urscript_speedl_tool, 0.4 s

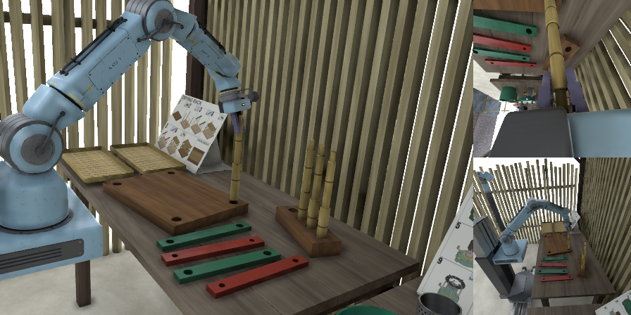R 26 285 1294, 29 94 -18, 50 1 86, 19. Base. Camera 1308, 2 28 96, 100 -8 0

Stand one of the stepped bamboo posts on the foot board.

speedl(in_tool([0.004, 0.000, 0.010, 0.00, 0.00, 0.00]), a=5)
rq_move(255)
set_base([0.000, 0.000, 0.000])
